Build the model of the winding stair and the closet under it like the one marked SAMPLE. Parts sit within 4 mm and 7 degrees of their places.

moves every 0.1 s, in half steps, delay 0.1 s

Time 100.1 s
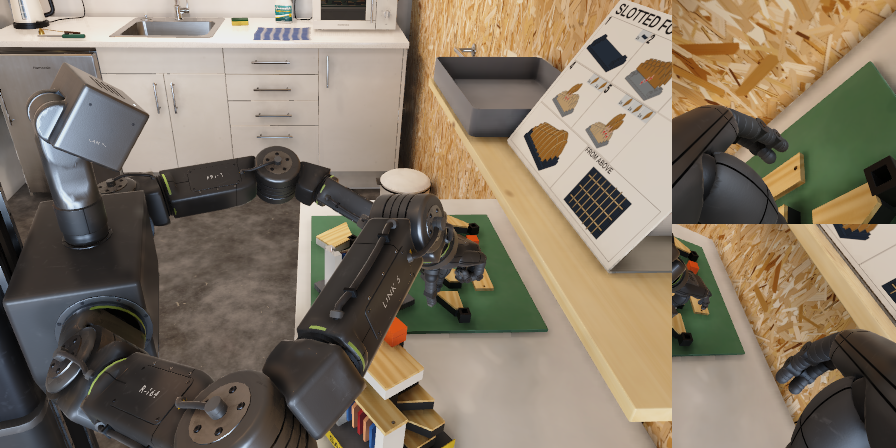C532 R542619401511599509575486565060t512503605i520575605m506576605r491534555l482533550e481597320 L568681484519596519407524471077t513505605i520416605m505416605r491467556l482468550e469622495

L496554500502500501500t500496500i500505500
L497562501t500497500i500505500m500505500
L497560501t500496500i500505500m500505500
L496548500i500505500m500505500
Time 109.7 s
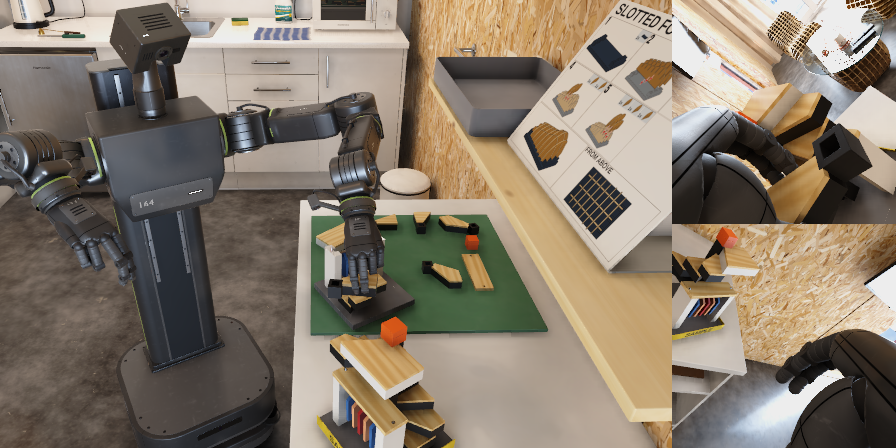C532 R417619408512599492582486444060t512503605i520575605m506576605r491534555l482533550e323596445 L512643434513597481498520598030t512489604i520448605m505445605r492464547l481464543e513606540

L528468601504548500500t500479496i499507498m499512495
L530468602504550500500t501477496i499508498m499513495
L530468602504550500500
L528468601504550500500
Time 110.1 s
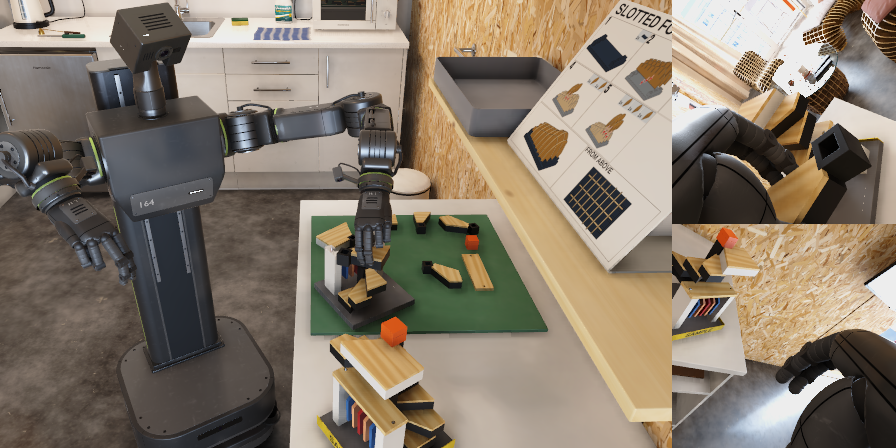C532 R417619408512599492582486444060t512503605i520575605m506576605r491534555l482533550e323596445 L516638449508598480523517596029t512489604i520448605m505445605r492464547l481464543e517610553

L528468601504550500500t501477495i499508497
L528468601505550498500e503506546
L528468601505550498500e501502540
L528468601505550498500e500500533
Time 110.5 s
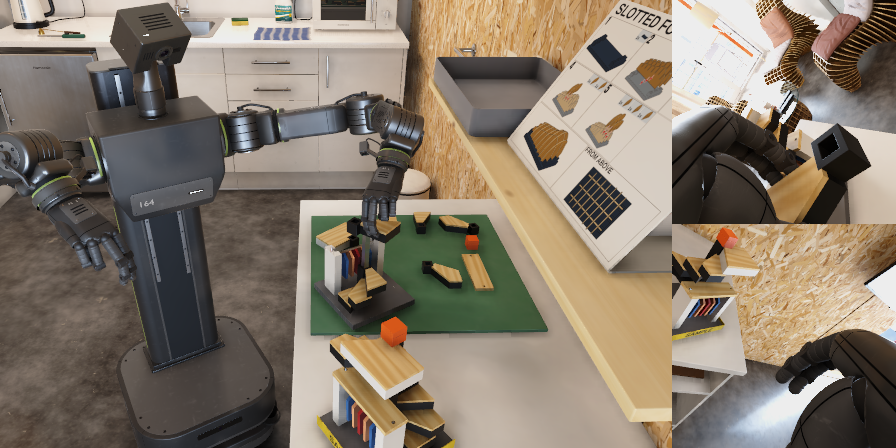C532 R417619408512599492582486444060t512503605i520575605m506576605r491534555l482533550e323596445 L520633465503598481549515586029t512489605i520448605m504445605r492464547l481464543e518613563

L528470597505548498500e496488531
L523486579505538498500e495480524
L516502556503528499500e494480522
L507510532503516499500e496488514
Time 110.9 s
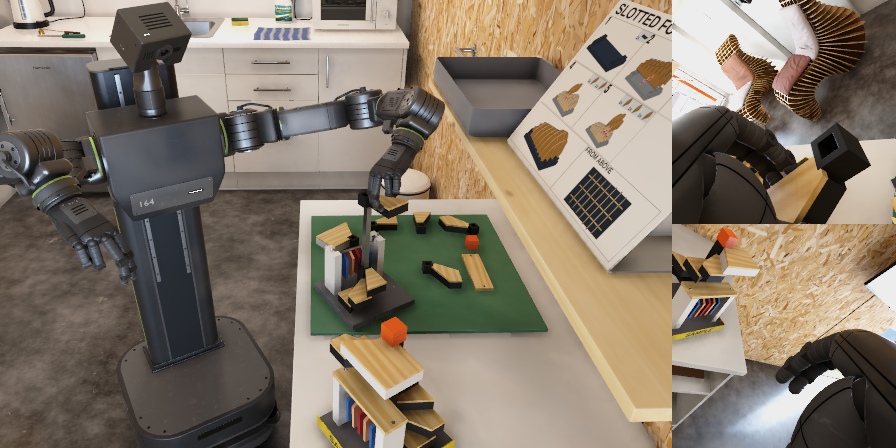C532 R417619408512599492582486444060t512503605i520575605m506576605r491534555l482533550e323596445 L525629481500598482569513571029t512489604i520448605m504445605r492464547l481464543e518612568

Lt500481496i499506498m500511495e497494505
Lt500484498i499504499m500510496
hold
hold
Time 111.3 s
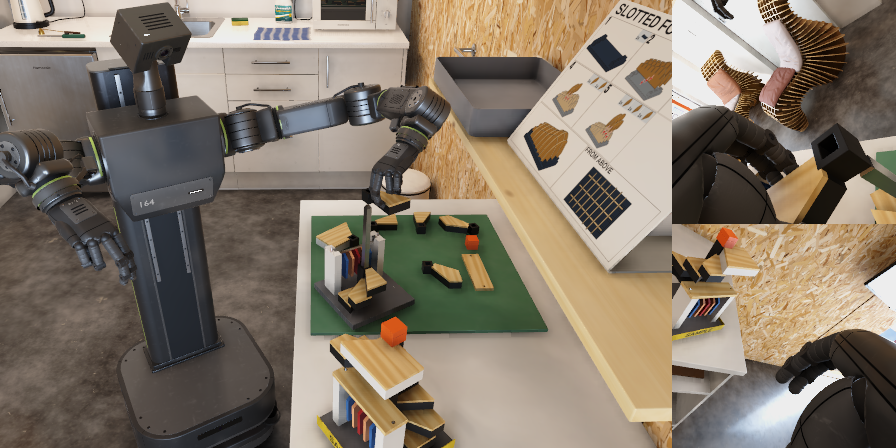C532 R417619408512599492582486444060t512503605i520575605m506576605r491534555l482533550e323596445 L526630484499599483574512566029t512489604i520448605m505445605r492464547l481464543e518610570

Lt500483497
hold
L496498500
L494498499
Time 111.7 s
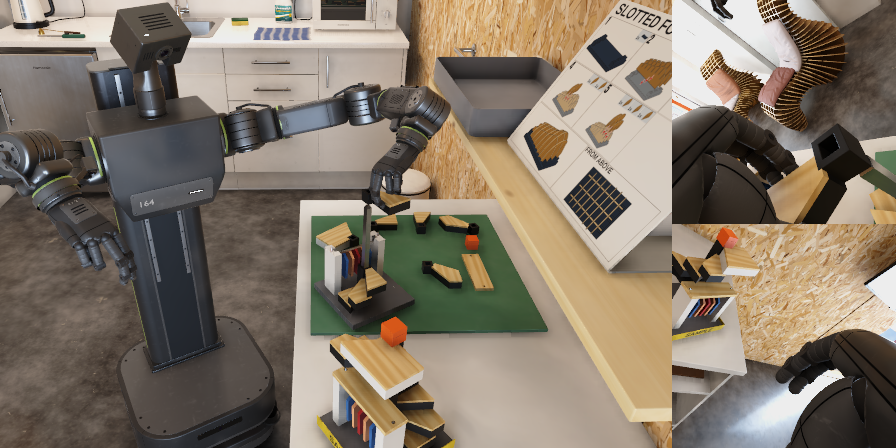C532 R417619408512599492582486444060t512503605i520575605m506576605r491534555l482533550e323596445 L526630484499599483574512566030t512489605i520448605m505445605r492464547l481464543e518610570

hold
hold
hold
hold
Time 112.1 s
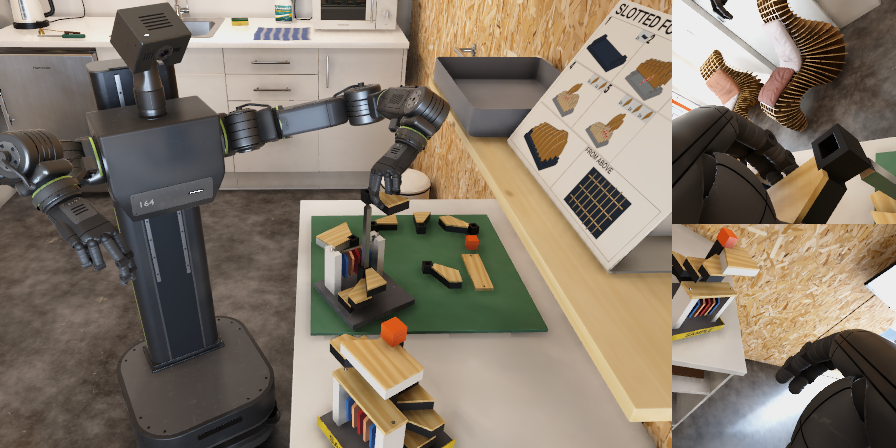C532 R417619408512599492582486444060t512503605i520575605m506576605r491534555l482533550e323596445 L525630484499599484574512566030t512489604i520448605m505445605r492464547l481464543e518610570

hold
hold
hold
L499500502
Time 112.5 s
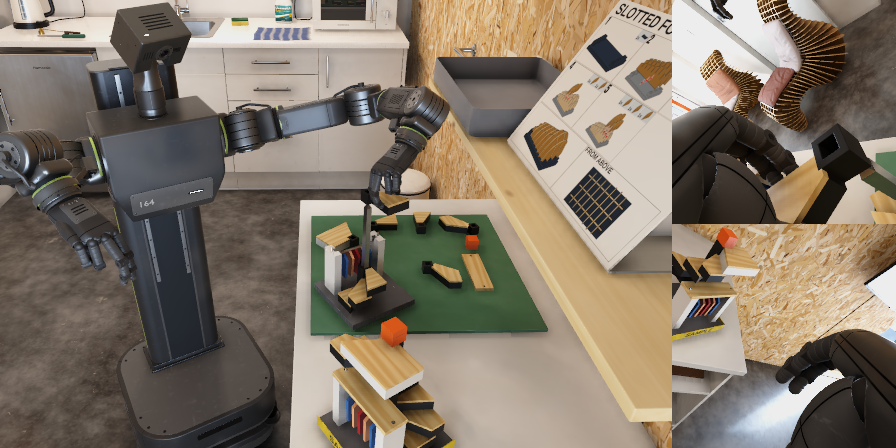C532 R417619408512599492582486444060t512503605i520575605m506576605r491534555l482533550e323596445 L525630484499599484574512566030t512489604i520448605m505445605r492464547l481464543e518610570

L498506504497500501500
L499512506496500505500
L499518506
L497520505
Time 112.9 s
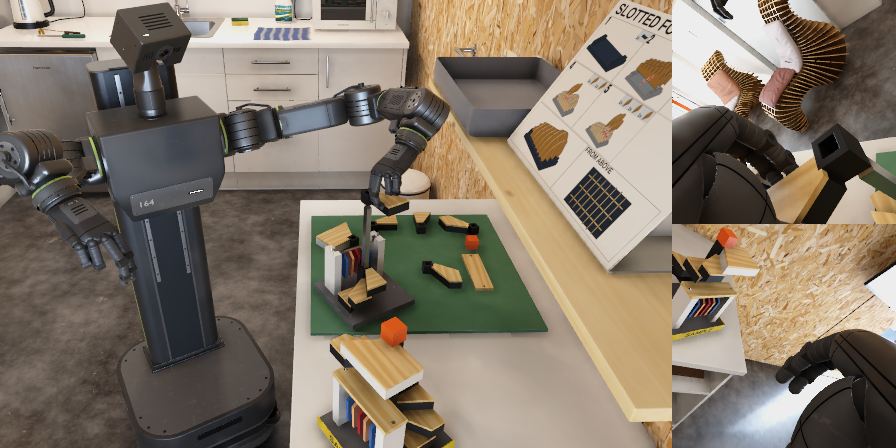C532 R417619408512599492582486444060t512503605i520575605m506576605r491534555l482533550e323596445 L525631484499598483574513566030t512489604i520448605m505445605r492464547l481464543e518611571

L498520504
L497520501
L497514501
hold
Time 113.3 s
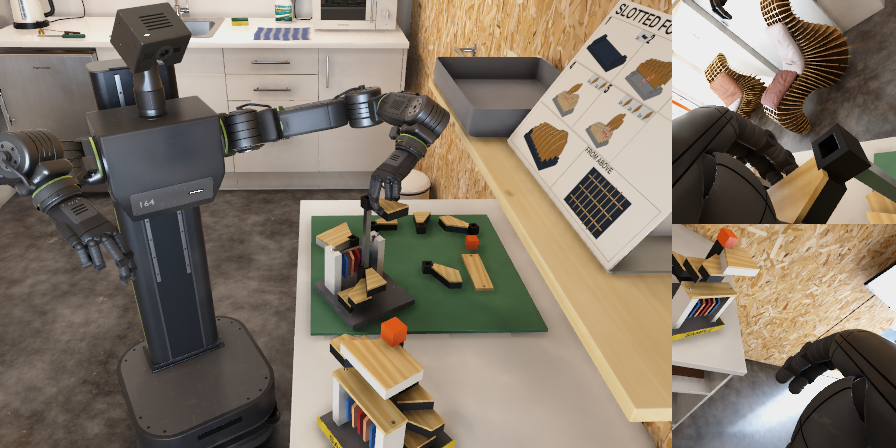C532 R417619408512599492582486444060t512503605i520575605m506576605r491534555l482533550e323596445 L525635485497598482574514566030t512489604i520448605m505445605r492464547l481464543e518612572

hold
hold
hold
hold
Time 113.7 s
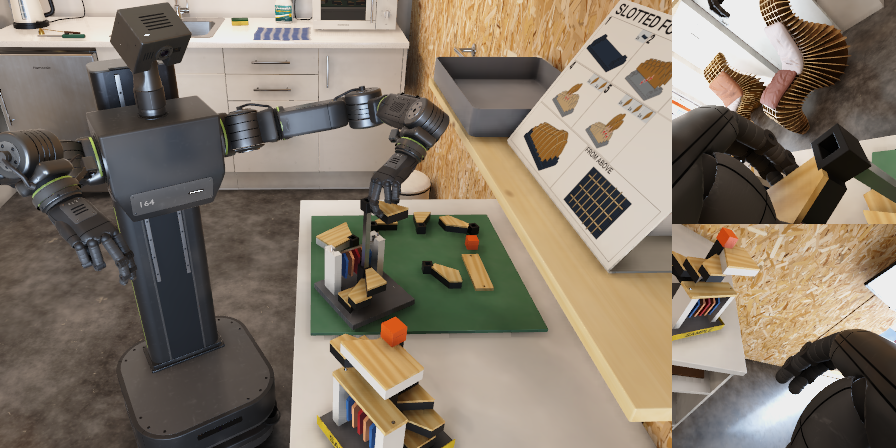C532 R417619408512599492582486444060t512503605i520575605m506576605r491534555l482533550e323596445 L525636485497598482574514566030t512489604i520448605m505445605r492464547l481464543e518613572

hold
hold
L499514502
L499534502
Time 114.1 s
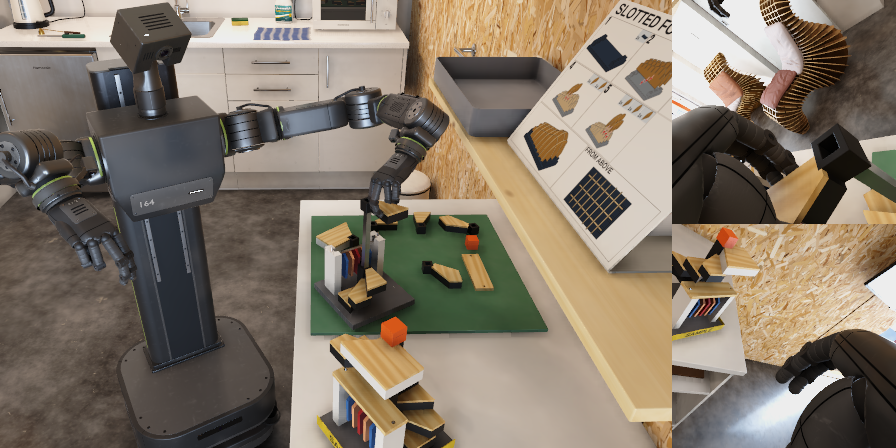C532 R417619408512599492582486444060t512503605i520575605m506576605r491534555l482533550e323596445 L525636485497598482574514566030t512489604i520448605m505445605r492464547l481464543e518613572

L499554502
L497566501
L497570501e500514509
L497572501
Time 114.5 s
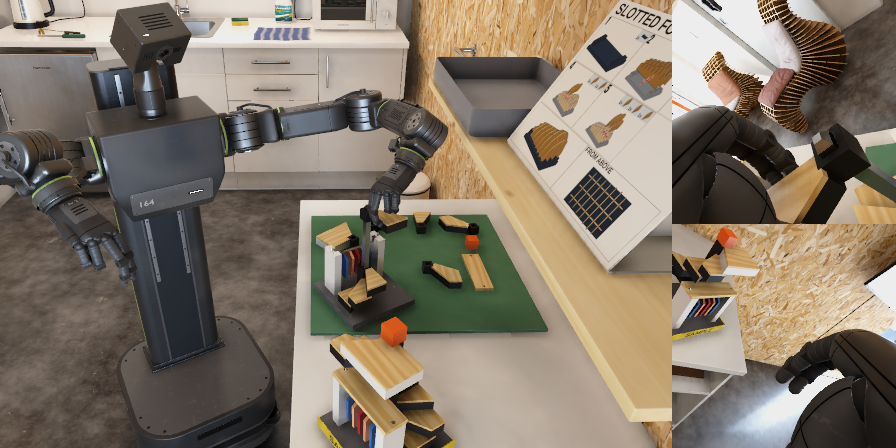C532 R417619408512599492582486444060t512503605i520575605m506576605r491534555l482533550e323596445 L525643485497598482574514566030t512489604i520448605m505445605r492464547l481464543e518615573

L497572501498500499500
L499574502t501481497i499506498m500511495
L499574502t500483498i499505499m500510496
L499574502
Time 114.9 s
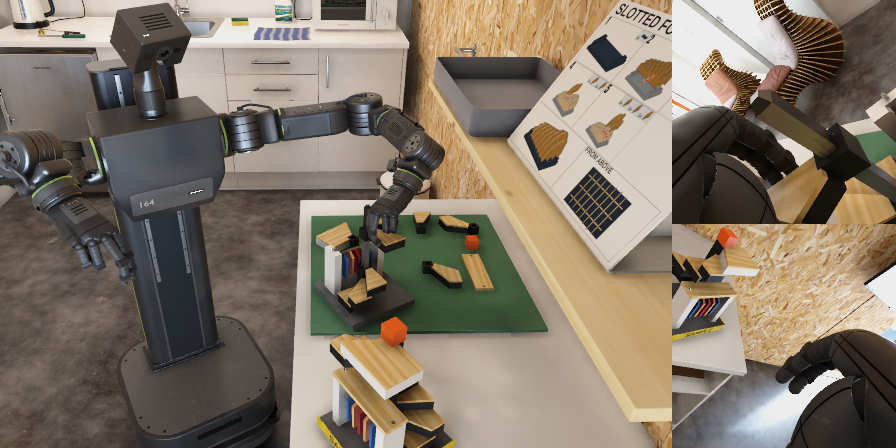C532 R417619408512599492582486444060t512503605i520575605m506576605r491534555l482533550e323596445 L525655485497598481574515566030t512489604i520448605m505445605r492464547l481464543e518618575

L497570501
L497566501
L499554502500498500500
L499540502501500503500
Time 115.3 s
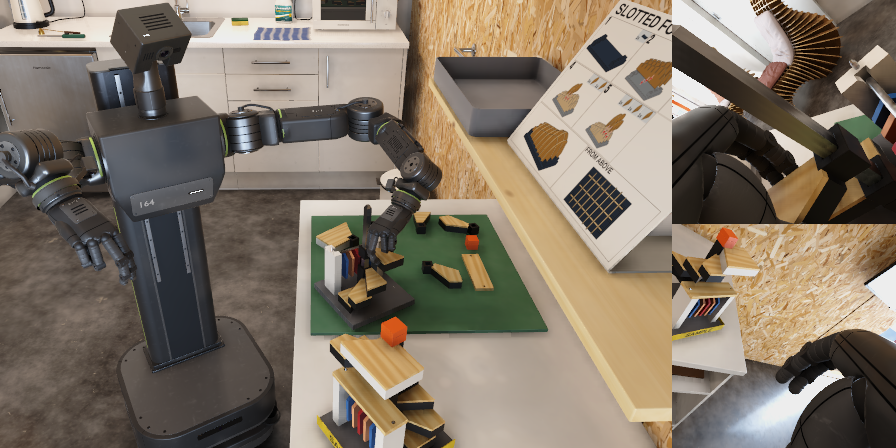C532 R417619408512599492582486444060t512503605i520575605m506576605r491534555l482533550e323596445 L525667485497598481574515566030t512489605i520448606m505446605r492464547l481464543e519622575

L499522502
hold
L497502501
hold
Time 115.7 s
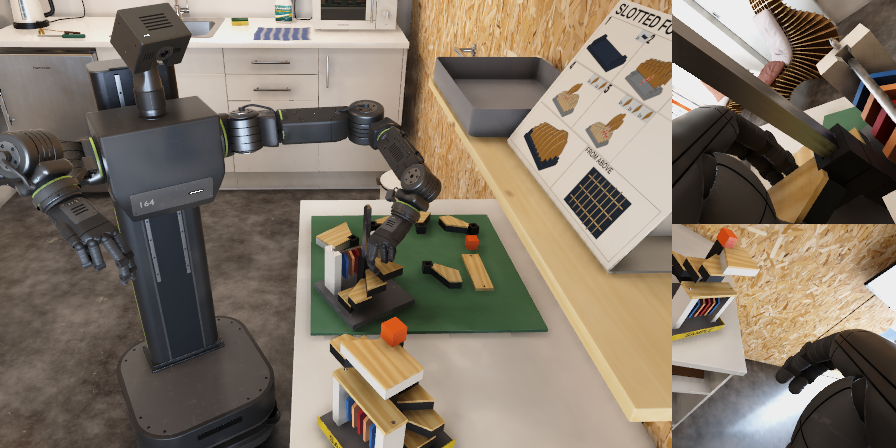C532 R417619408512599492582486444060t512503605i520575605m506576605r491534555l482533550e323596445 L525672485496598482574515566030t512489605i520448606m505446605r492464547l481464543e519623574

hold
Lt500491499i500502499m500505498
L497500501t501500500i500500501m500501500
Lt500501500i500499500m500499500
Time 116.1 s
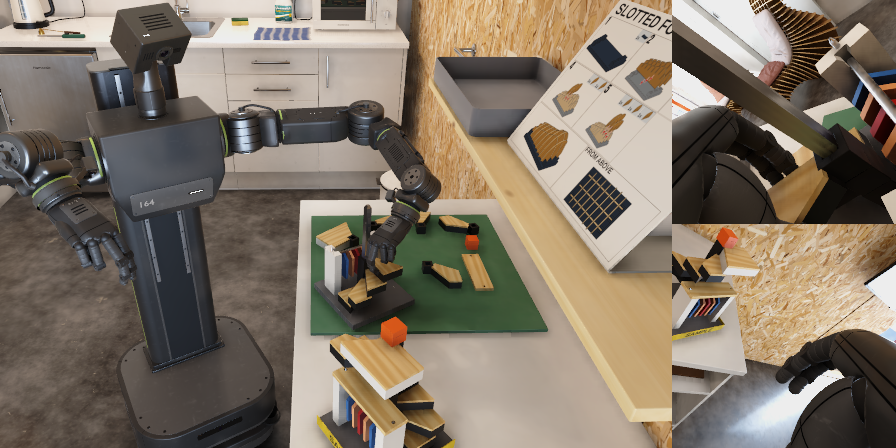C532 R417619408512599492582486444060t512503605i520575605m506576605r491534555l482533550e323596445 L525672485496598482574515566030t512489605i520448606m505445605r492464547l481464543e519623574

L499496502t500501500i500498500m500498500
L499478502500498500500t499502500m500498500
L503460504500494500500t500502500i500497500m500497500
L515458511501482498500t500506500i500488500m500489500r500501503l500501503
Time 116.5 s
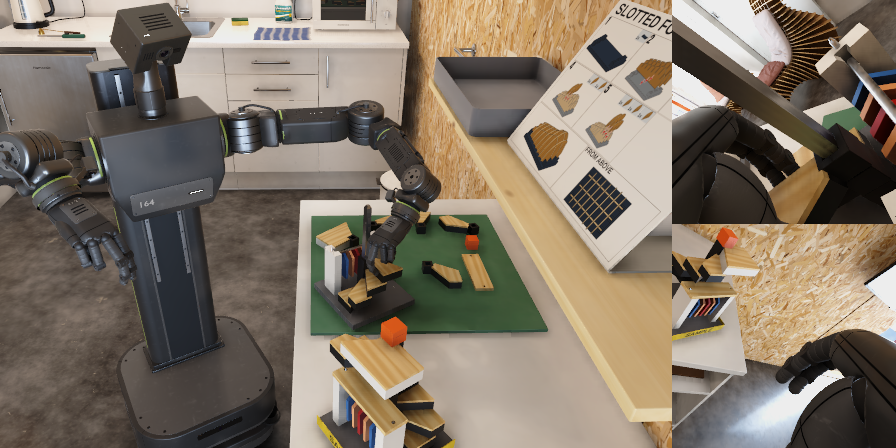C532 R417619408512599492582486444060t512503605i520575605m506576605r491534555l482533550e323596445 L525672485496598482574515566034t512491605i520446606m505443606r492464547l481464543e519623574

L530470521503470499500t500510499i500481499m500484499
L543484527503460499500t500513499i500478499m500481499r500502506l500501503e493496539
L547496531504454500500t500515498i500480499m500482499r500501503l501502504e492496540
L549500532503452499500t500510499i500486500m500486500
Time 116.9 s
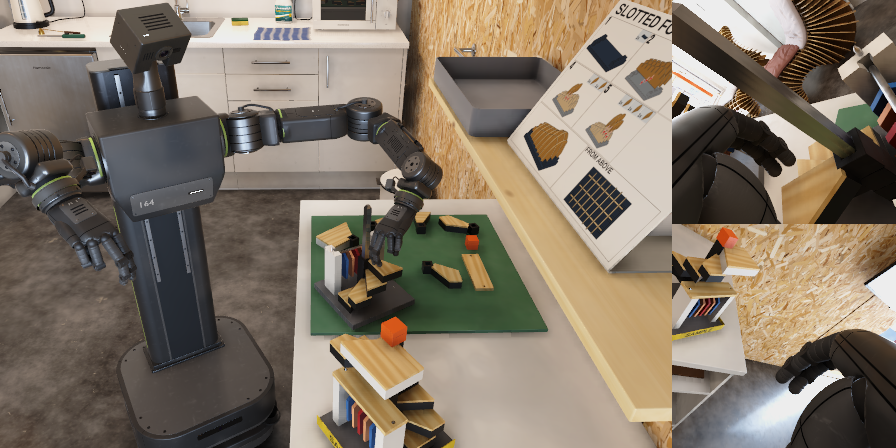C532 R417619408512599492582486444060t512503605i520575605m506576605r491534555l482533550e323596445 L529667487499598482564514575060t512501604i520428606m505428605r492465550l481465545e518622579

L549502532503450499500t500504500m500492500r500500502l500500502
L549502532503452499500t500499501l500500501
L550500530502452501500t500497501l500500502
L550502530504452502500r500500502l500500501
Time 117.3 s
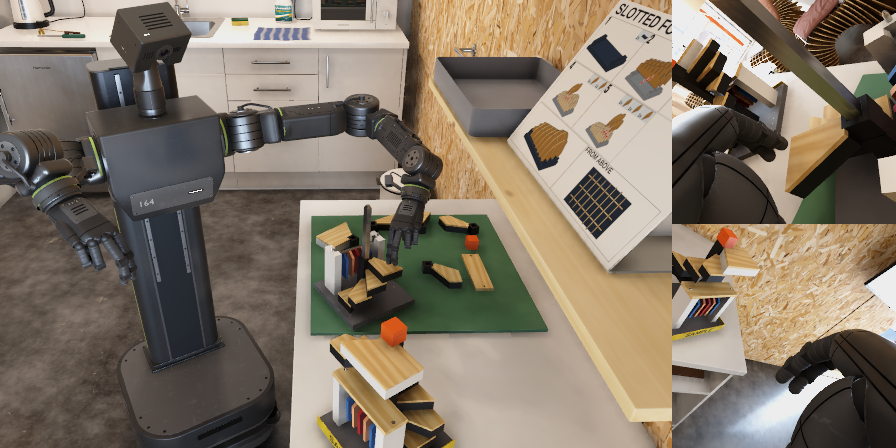C532 R417619408512599492582486444060t512503605i520575605m506576605r491534555l482533550e323596445 L536667492503599484544513589081t512510603i520414605m505415605r492466553l482467548e516623586

L548502529504452502500
L547502531504452500500l501500501
L549502532503450499500
L549500532502450501500
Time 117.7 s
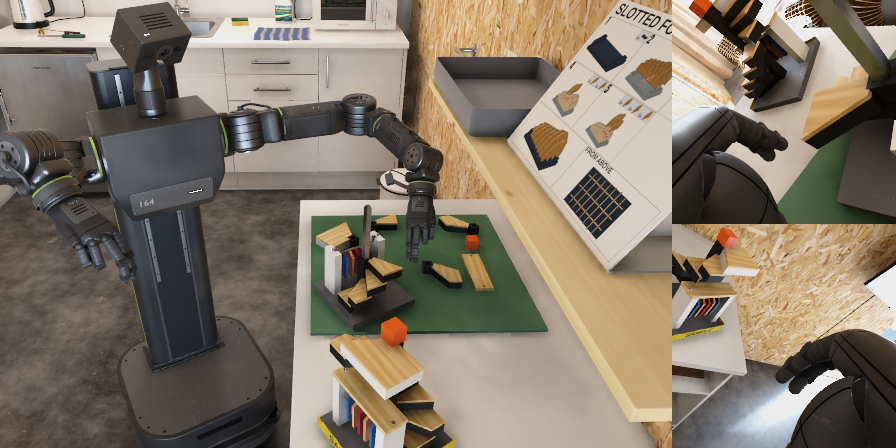C532 R417619408512599492582486444060t512503605i520575605m506576605r491534555l482533550e323596445 L546668497506599488516511598081t512507604i520414605m505414605r492466555l482467550e515624591

L550500530502450501500
L550500530504452502500
L550502530504452502500
L550502530504452502500
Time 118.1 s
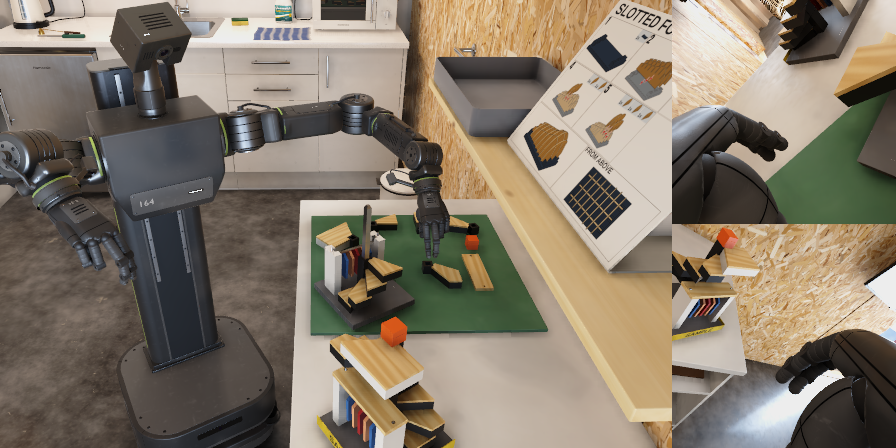C532 R417619408512599492582486444060t512503605i520575605m506576605r491534555l482533550e323596445 L554668502508599491488510599081t512507604i520414605m505414605r492466555l483467550e513625594

L550502530502452501500
L550502530502452501500
L549502532501452503500
L549502532501450503500
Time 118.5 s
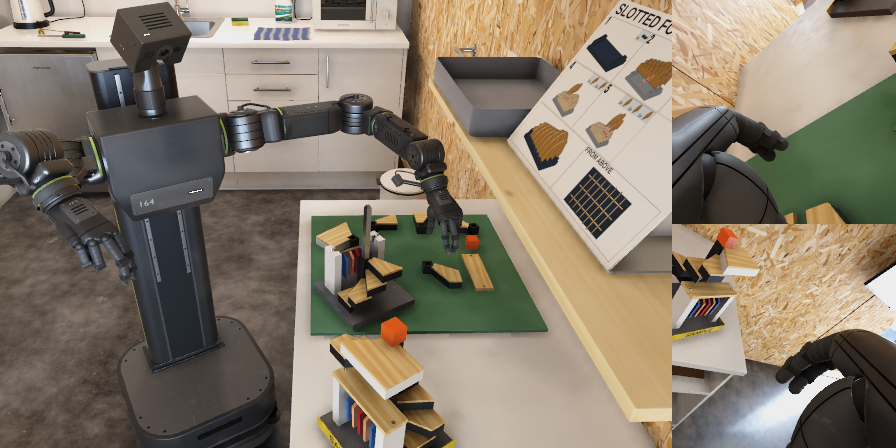C532 R417619408512599492582486444060t512503605i520575605m506576605r491534555l482533550e323596445 L563669507508600495462508592081t512507604i520414605m505414605r492466555l483467550e513625595

L549502532501450503500
L550500530501450503500
L550500530501452503500
L550500530501452503500
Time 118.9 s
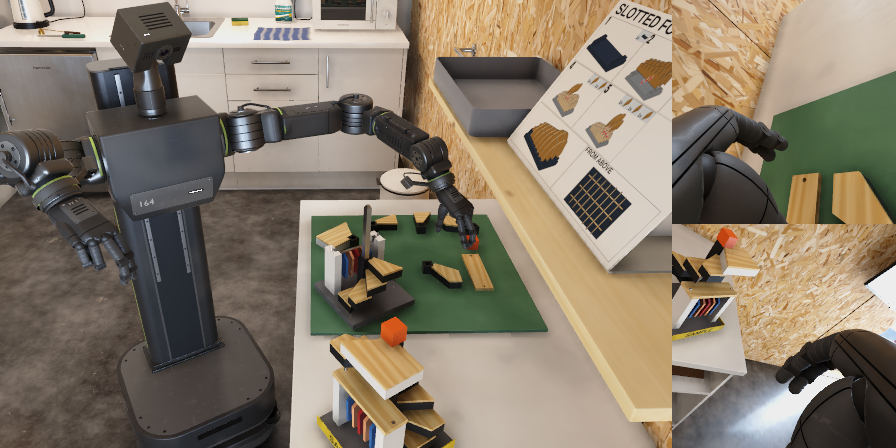C532 R417619408512599492582486444060t512503605i520575605m506576605r491534555l482533550e323596445 L571669513507600498438506578081t512507604i520414605m505414605r492466555l483467550e513625595

L550502530501452503500
L550502530501452503500
L549502532501452503500
L548504529501452503500
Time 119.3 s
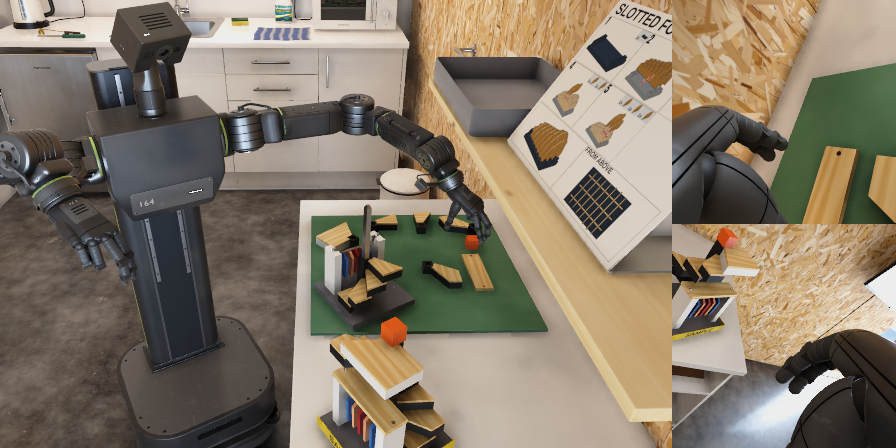C532 R417619408512599492582486444060t512503605i520575605m506576605r491534555l482533550e323596445 L578670517505600499421505561081t512507604i520414605m505414605r492466555l483467550e514625593

L545508527499450502500
Re503502499 L536516523499450502500e510490469
L526526519499450502500
L518536513499452502500
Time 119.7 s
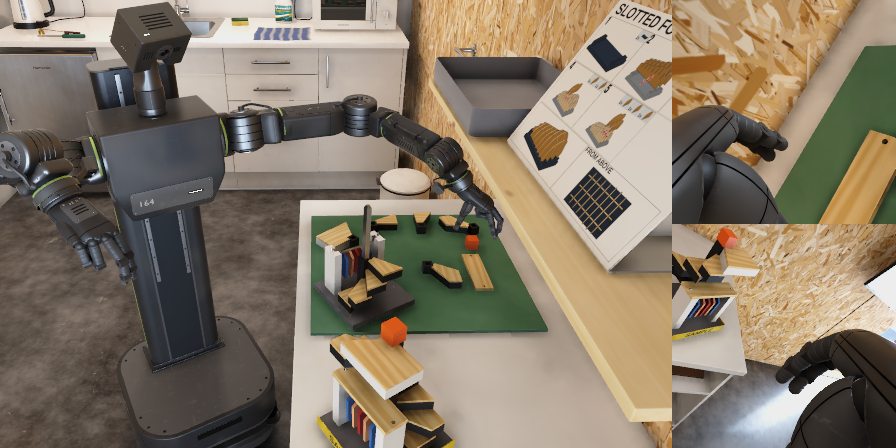C532 R417619408512599492582486444060t512503605i520575605m506576605r491534555l482533550e323596445 L586671522503600500407503537081t512507604i520414605m505414605r492466555l483467550e515624589

L509544509499452502500
L503546504499456502500
L499544502499462502500
L500530500499474502500
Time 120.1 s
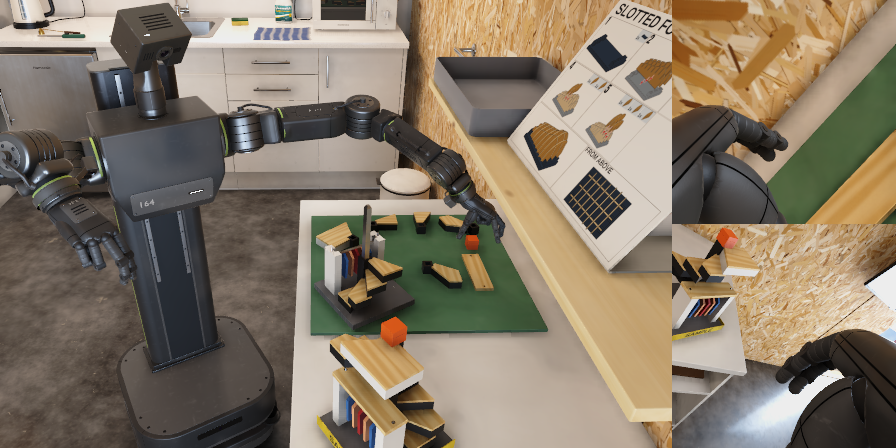C532 R417619408512599492582486444060t512503605i520575605m506576605r491534555l482533550e323596445 L589678524501600500400501507081t512507604i520414605m505414605r492466555l483467550e517623584

hold
hold
hold
hold
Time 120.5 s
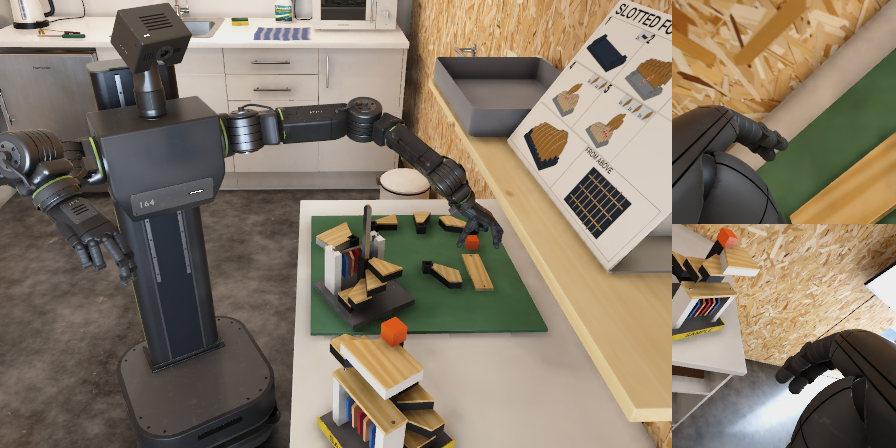C532 R417619408512599492582486444060t512503605i520575605m506576605r491534555l482533550e323596445 L590682524500600500400500496081t512507604i520414605m505414605r492466555l483467550e518624581

hold
hold
hold
L496516500t500497500m500503500
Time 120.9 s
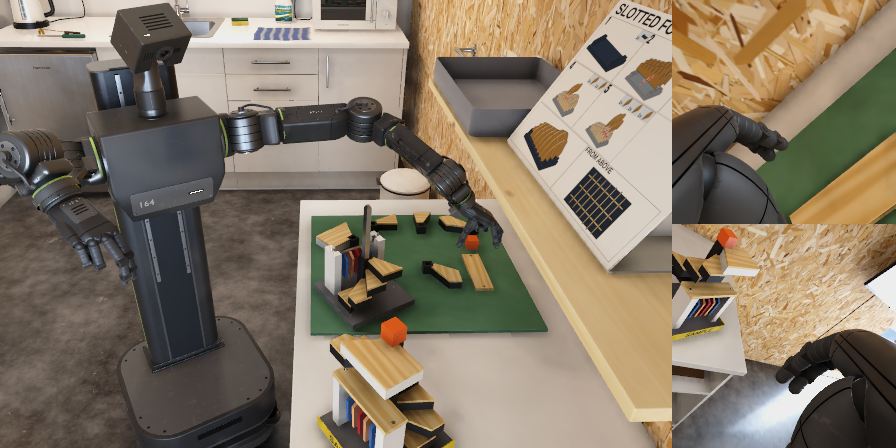C532 R417619408512599492582486444060t512503605i520575605m506576605r491534555l482533550e323596445 L590682524500600500400500496081t512507604i520414605m505414605r492466555l483467550e518624581

L496536500t500492500i500506500m500508500
L496556500t500488500i500510500m500512500
L497564501t500493500i500510499m500505500
L497560501t500495500i500502499m500505500
